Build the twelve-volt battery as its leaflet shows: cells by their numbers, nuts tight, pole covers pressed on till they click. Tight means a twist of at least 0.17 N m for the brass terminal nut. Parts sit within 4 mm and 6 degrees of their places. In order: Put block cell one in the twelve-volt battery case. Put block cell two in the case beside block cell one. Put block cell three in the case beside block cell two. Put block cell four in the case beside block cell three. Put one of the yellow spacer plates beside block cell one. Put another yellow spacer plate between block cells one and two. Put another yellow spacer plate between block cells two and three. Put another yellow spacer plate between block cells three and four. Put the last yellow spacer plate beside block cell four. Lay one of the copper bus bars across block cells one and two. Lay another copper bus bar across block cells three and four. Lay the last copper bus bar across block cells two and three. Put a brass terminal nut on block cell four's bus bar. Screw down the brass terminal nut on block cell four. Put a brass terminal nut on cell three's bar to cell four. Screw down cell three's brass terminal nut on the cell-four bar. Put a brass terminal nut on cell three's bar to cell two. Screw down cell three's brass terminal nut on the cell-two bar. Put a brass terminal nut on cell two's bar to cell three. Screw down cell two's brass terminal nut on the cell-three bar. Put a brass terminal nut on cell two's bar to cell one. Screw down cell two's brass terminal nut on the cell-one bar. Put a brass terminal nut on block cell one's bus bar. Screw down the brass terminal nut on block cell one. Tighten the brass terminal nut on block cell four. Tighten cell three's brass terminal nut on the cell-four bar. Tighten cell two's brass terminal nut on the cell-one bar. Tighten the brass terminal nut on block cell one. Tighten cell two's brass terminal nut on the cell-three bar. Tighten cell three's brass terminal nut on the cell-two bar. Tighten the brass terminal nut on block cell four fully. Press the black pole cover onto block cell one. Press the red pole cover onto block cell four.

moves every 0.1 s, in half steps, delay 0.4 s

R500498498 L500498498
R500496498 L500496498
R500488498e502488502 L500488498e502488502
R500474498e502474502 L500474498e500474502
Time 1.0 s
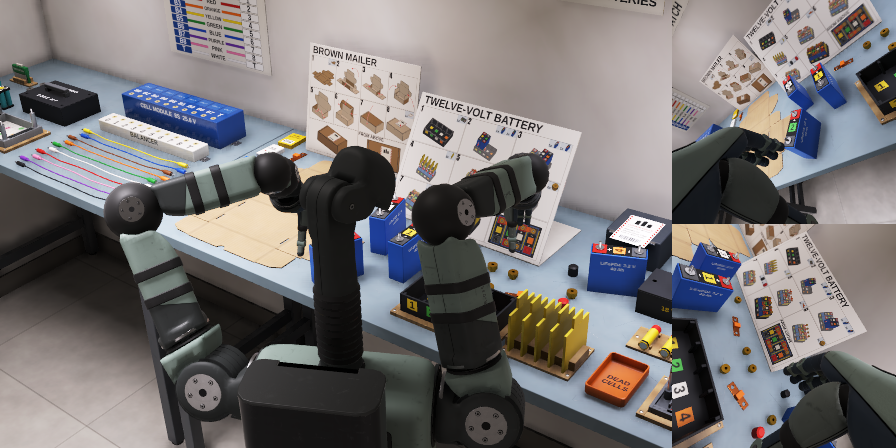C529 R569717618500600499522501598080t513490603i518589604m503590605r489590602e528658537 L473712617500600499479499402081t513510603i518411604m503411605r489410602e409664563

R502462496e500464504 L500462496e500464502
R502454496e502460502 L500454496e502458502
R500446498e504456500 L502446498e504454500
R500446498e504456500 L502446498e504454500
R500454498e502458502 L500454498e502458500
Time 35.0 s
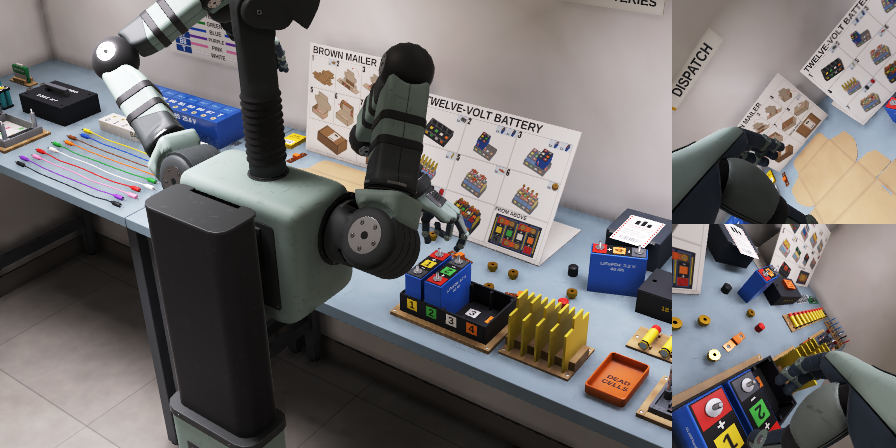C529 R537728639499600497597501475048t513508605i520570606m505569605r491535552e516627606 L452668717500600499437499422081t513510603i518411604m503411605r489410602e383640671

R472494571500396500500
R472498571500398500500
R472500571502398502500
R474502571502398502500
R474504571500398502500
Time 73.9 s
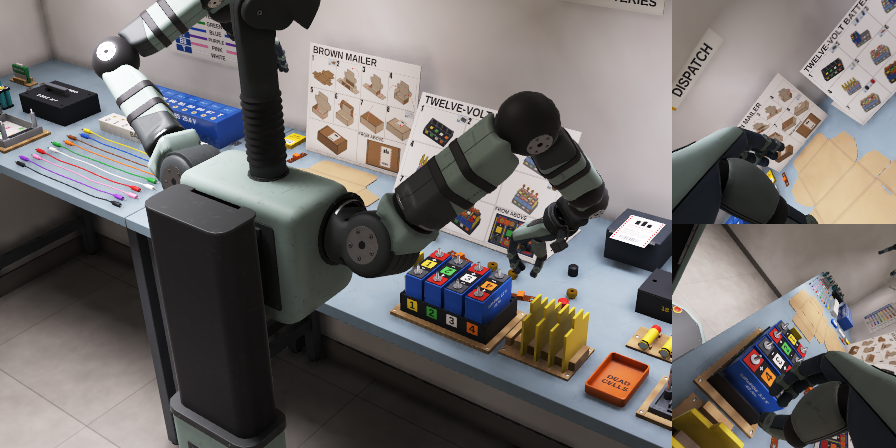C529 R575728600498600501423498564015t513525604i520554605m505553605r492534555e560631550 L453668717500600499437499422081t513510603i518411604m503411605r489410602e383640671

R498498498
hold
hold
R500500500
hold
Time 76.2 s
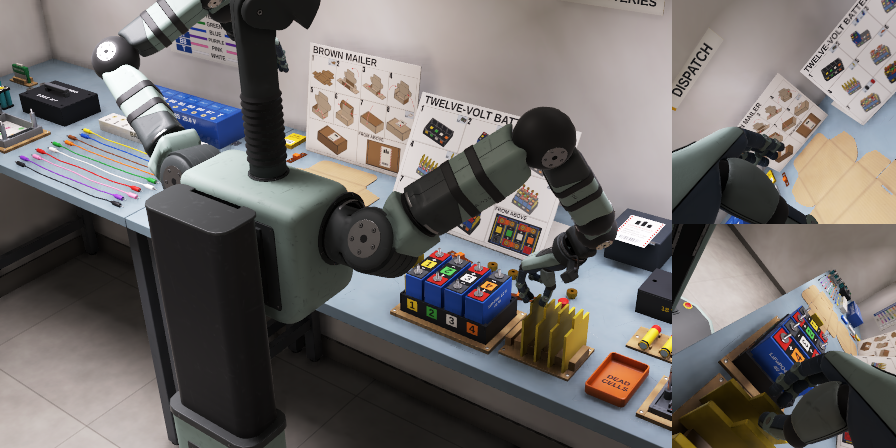C529 R576740599498600500423499563015t513525604i520554605m505553605r492534555e566638554 L452668717500600499437499422081t513510603i518411604m503411605r489410602e383640671

Rt500504500i500495500m500495500
Rt500505500i500495500m500495500
Rt500500499i500494500m500500499
Rt500505498i499499499m500498498
Rt501510496i499497498m500496497r500500498
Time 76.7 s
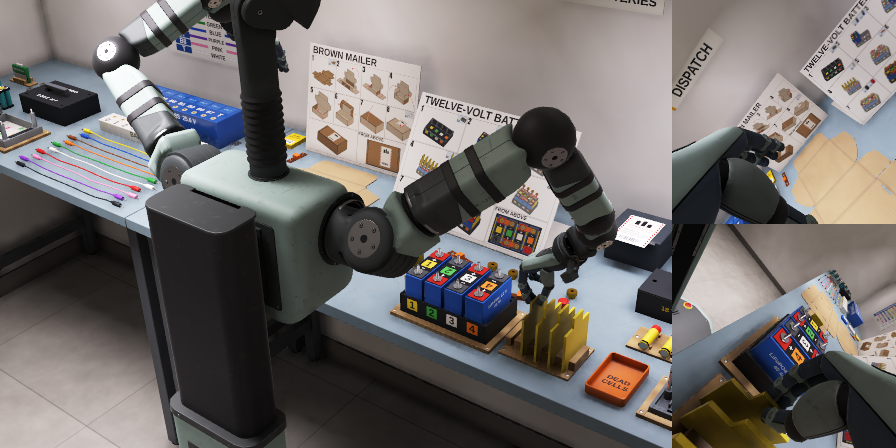C529 R576740599498600500423499563004t513530605i520548605m505547606r492534555e566638554 L452668717500600499437499422081t513510603i518411604m503411605r489410602e383640671

Rt501514495i498497497m500494497
R500486498i499496498r500500497
R498462498t501511496i499495498
R498438498r500500498
R498422496r500500498
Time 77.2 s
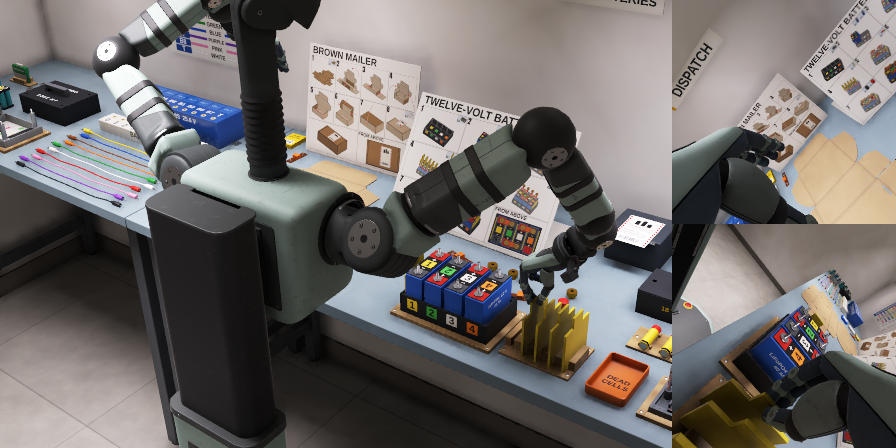C529 R576740599498600500423499563001t513532604i520546605m505545605r492534554e566638554 L452668717500600499437499422081t513510603i518411604m503411605r489410602e383640671

R498416498e465464469
R498414498r500500498
R489420507
R474430520r500500498
R450440541
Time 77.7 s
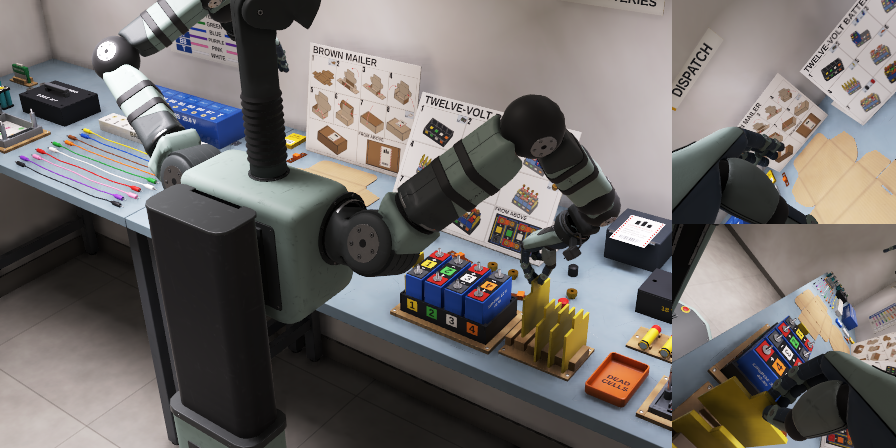C529 R576724599499600500423499563001t513532604i520546605m506545605r492534551e559629549 L452668717500600499437499422081t513510603i518411604m503411605r489410602e383640671

R425452559
R410466572r500501498
R405480579
R405494579
R405506577
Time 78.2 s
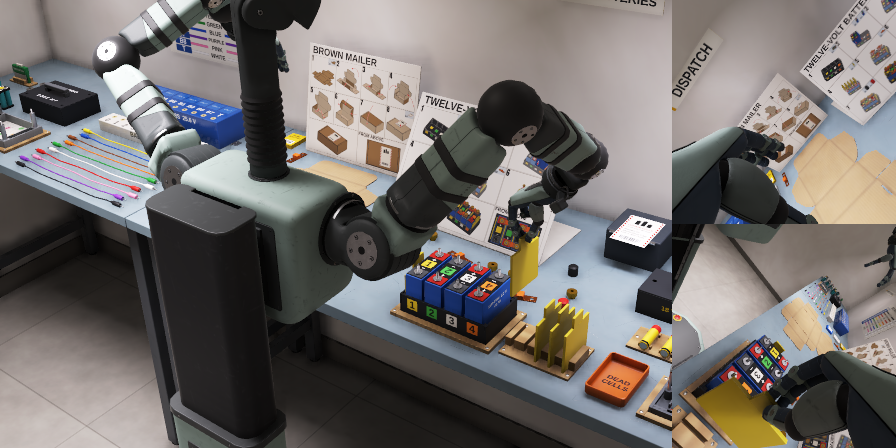C529 R566707607499600500423499563001t513532604i520546605m506545605r492534549e550622546 L452668717500600499437499422081t513510603i518411604m503411605r489410602e383640671

R414520568502498502500r500501500
R429536557
R451544539
R477544516
R494532501
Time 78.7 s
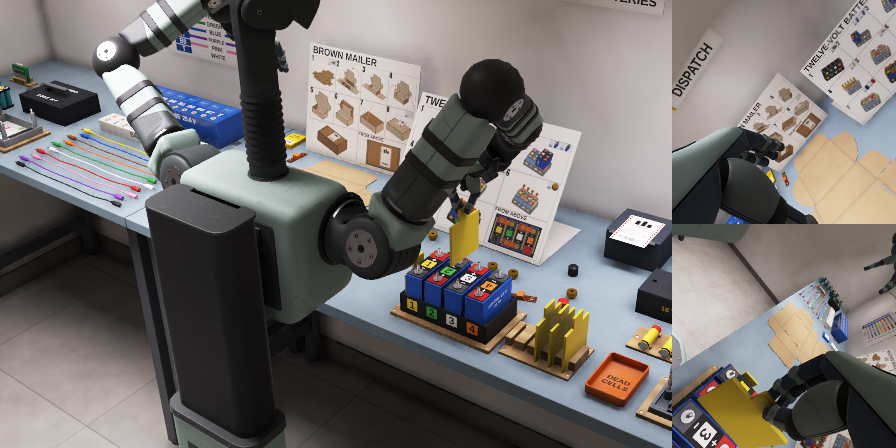C529 R542706628499600499422500563001t513532604i520546605m506545605r492535547e547619558 L452668717500600499437499422081t513510603i518411604m503411605r489410602e383640671

R502514496
hold
hold
hold
R500500498506498501500
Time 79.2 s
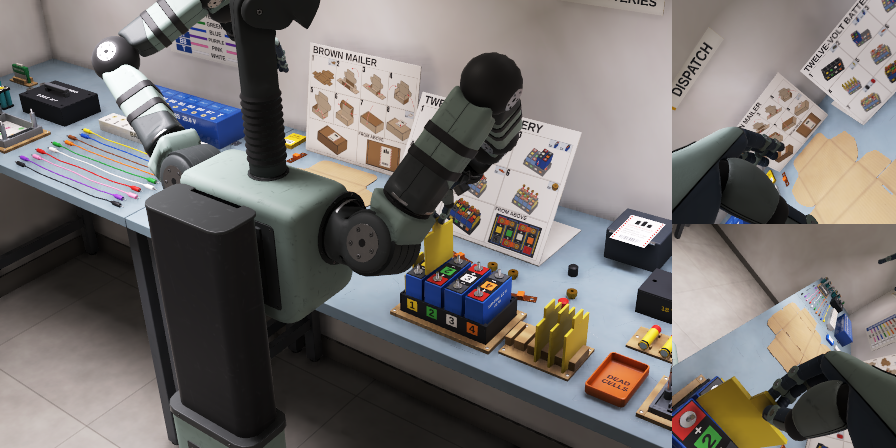C529 R535716634498600500422499563001t513532604i520546605m506545605r492536547e549621568 L452668717500600499437499422081t513510603i518411604m503411605r489410602e383640671

R500502498510496503500
R500504496508496501500
R500504496
R500506498e510508501
R500508498e510510503
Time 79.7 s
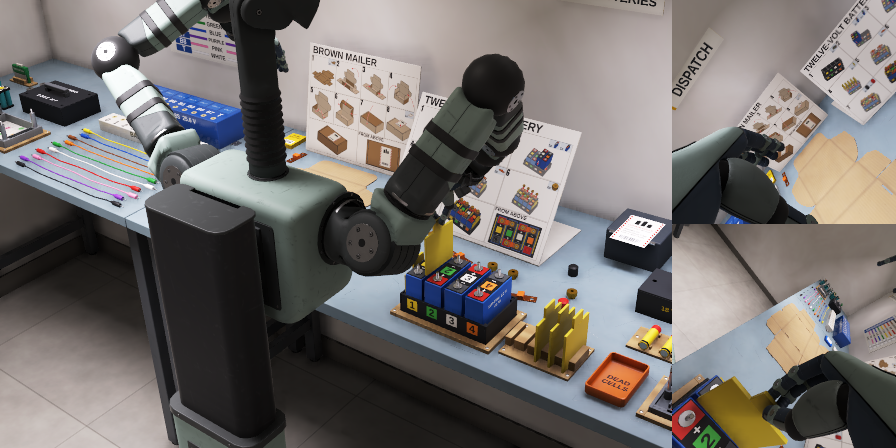C529 R535716634497600503421496561001t513532604i520546605m506545605r492536547e550622567 L452668717500600499437499422081t513510603i518411604m503411605r489410602e383640671

R500508498
R500506496
hold
Rt502510497m499494497
hold
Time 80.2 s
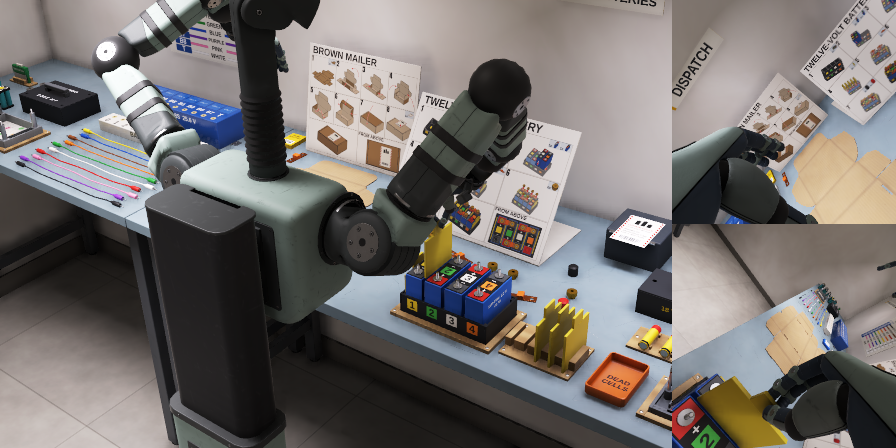C529 R535718634497600505421495561001t513532604i520546605m506545605r492536547e551623567 L452668717500600499437499422081t513510603i518411604m503411605r489410602e383640671

R500498498
R500502498
R500518498
R500536498
R500542498
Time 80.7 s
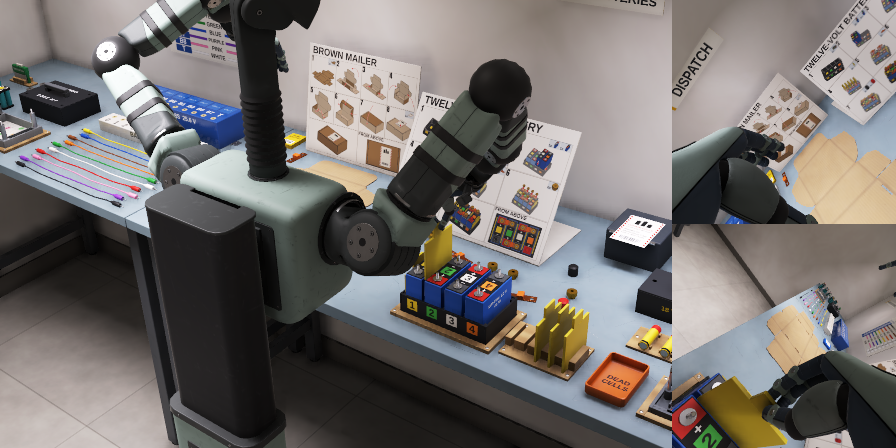C529 R535718634497600505421495561001t513532604i520546605m505545605r492536547e552623567 L452668717500600499437499422081t513510603i518411604m503411605r489410602e383640671

R500540498
R500540498
R500542498
R500546496502500500500
R500546496
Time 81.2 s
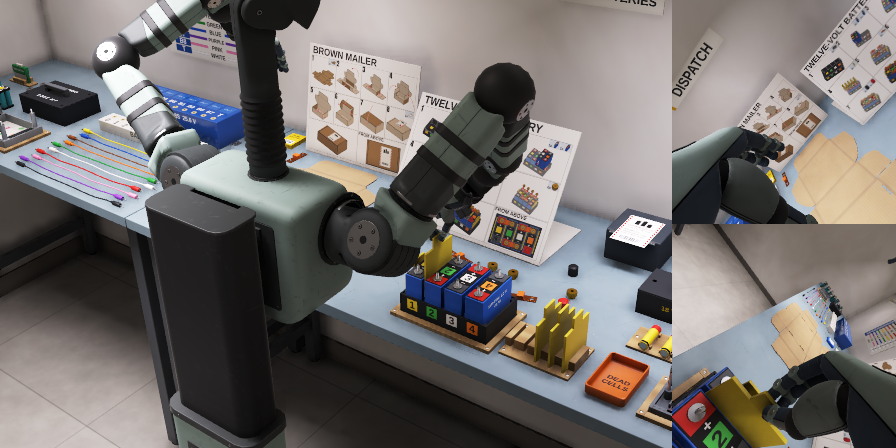C529 R535727634497600505421495561001t513532604i520546605m505545605r492536547e555627572 L452668717500600499437499422081t513510603i518411604m503411605r489410602e383640671

R500538498
R500526498
R500512498
hold
hold
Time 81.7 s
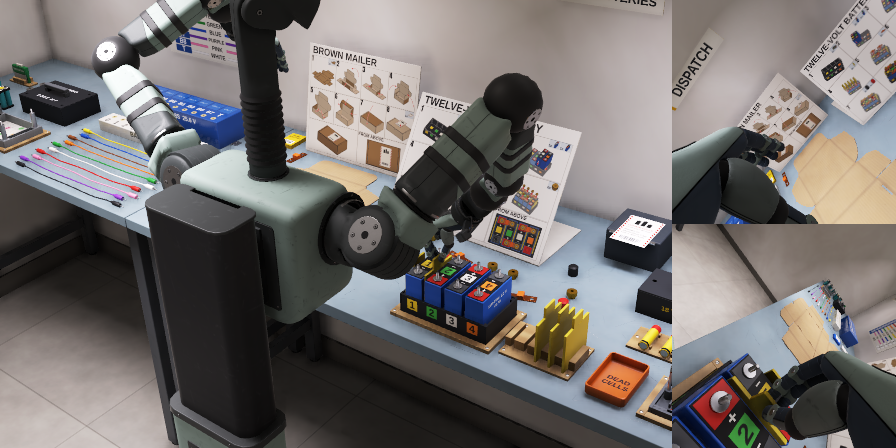C529 R535739634497600505421494561001t513532604i520546605m505545605r492536547e559634579 L452668717500600499437499422081t513510603i518411604m503411605r489410602e383640671

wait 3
R500500498t500505498i499497499m500497499
Rt499500500i500499500m500499500
Rt500499500i500501500m500501500
R500496498
R500474496t500499500i500501500m500501500
R501450494t500499500i500502500m500501500
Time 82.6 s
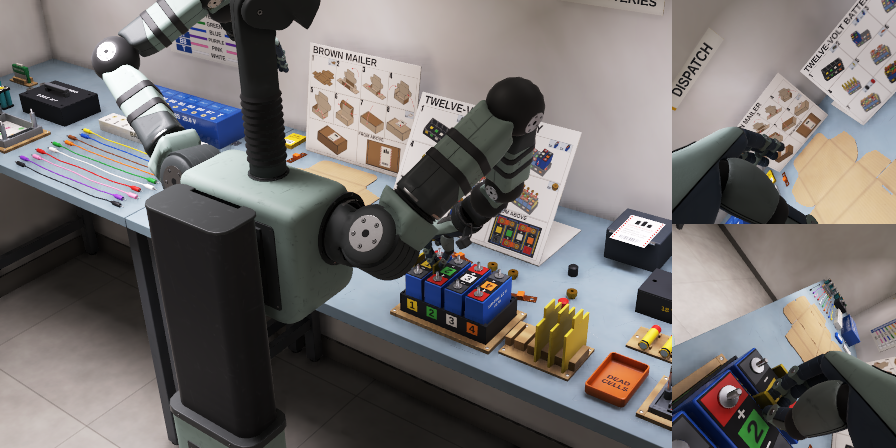C529 R535740634497600505421494561001t513532604i520546605m505545605r492536547e560636580 L452668717500600499437499422081t513510603i518411604m503411605r489410602e383640671

R516438480t500495500i500505500m500506500r500500501
R537438466498500500500i500505500r500499504
R563448444498500498500i500504500m500505500
R586460426496502498500r500499505
R597474417r500499504
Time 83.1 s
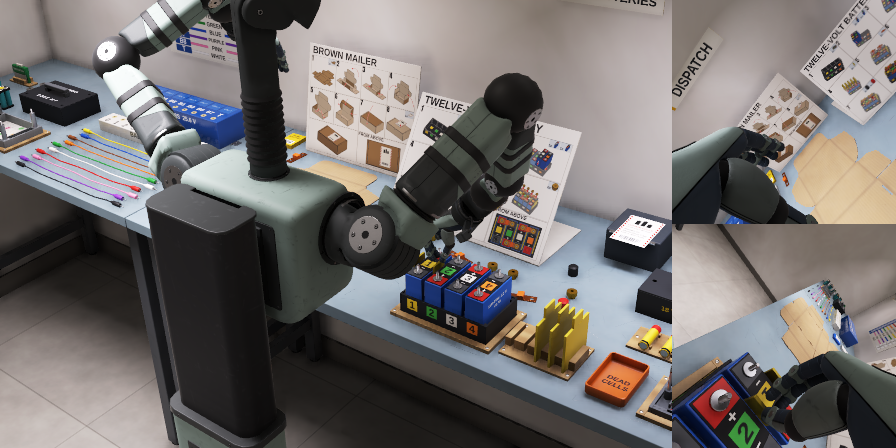C529 R535735634497600506421494561004t513530604i520547605m505547605r492536547e558632577 L452668717500600499437499422081t513510603i518411604m503411605r489410602e383640671

R601484414496502500500r500499504
R601496414496502498500
R599506417496502498500
R591520421496502498500
R580532430
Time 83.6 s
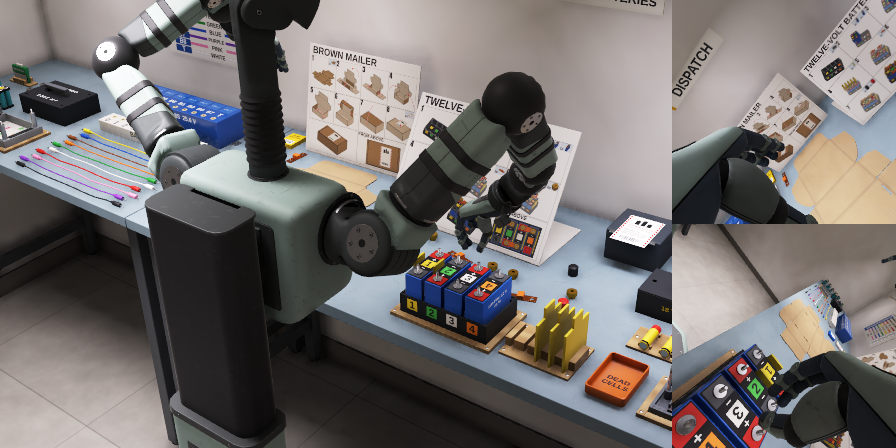C529 R556722616498600504421496562014t513526604i520553605m505553605r492534553e556626555 L452668717500600499437499422081t513510603i518411604m503411605r489410602e383640671

R554538453
R528538473498502500500
R509524489
hold
hold
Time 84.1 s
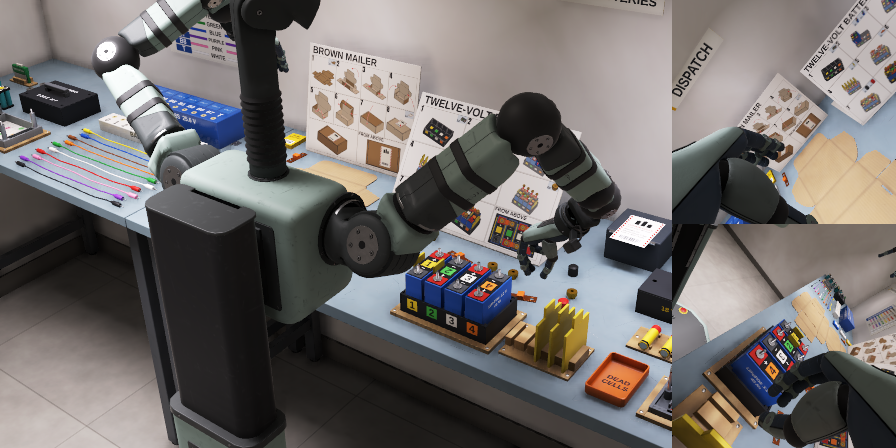C529 R580727596498600501422498563014t513526604i520553605m505553605r492534555e562632549 L452668717500600499437499422081t513510603i518411604m503411605r489410602e383640671

hold
hold
hold
R498520500
R498540500500498498500
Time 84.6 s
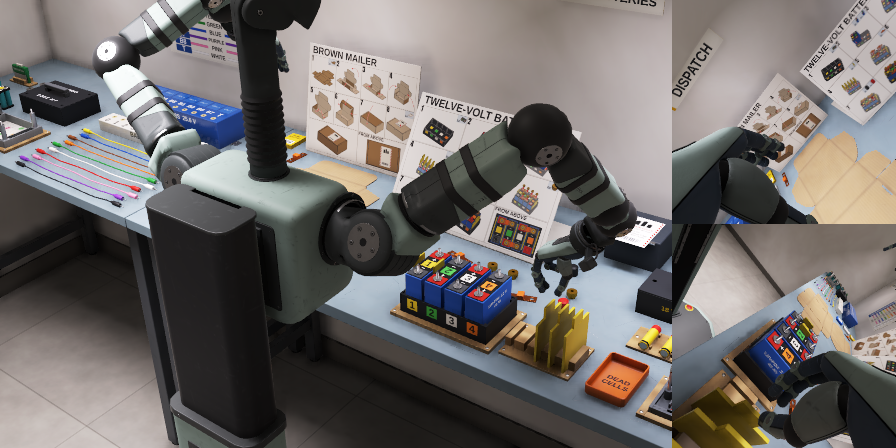C529 R582731594498600500423498564014t513526604i520553605m505553605r492534555e563634550 L452668717500600499437499422081t513510603i518411604m503411605r489410602e383640671

R498542498
R498532498
R498516498
hold
hold
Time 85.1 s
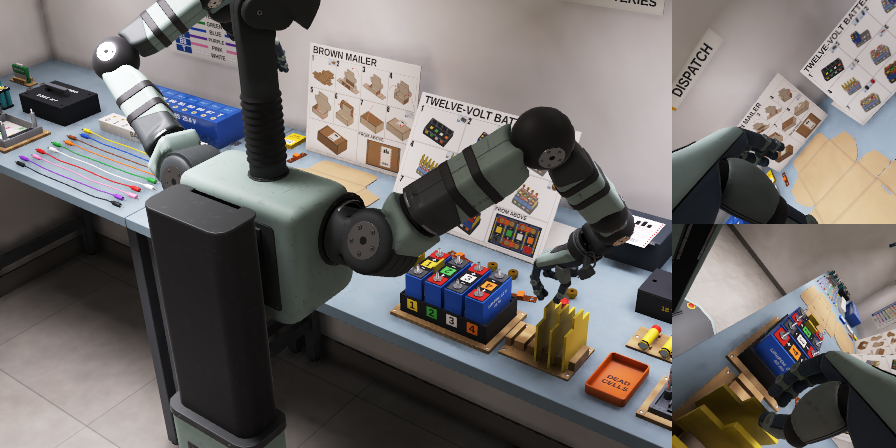C529 R582738595499600500422499563014t513526604i520553605m505553605r492534555e566638553 L452668717500600499437499422081t513510603i518411604m503411605r489410602e383640671

hold
hold
hold
Rt500503500i500496500m500496500
Rt500505500i500495500m500495500
Ri500495500m500495500
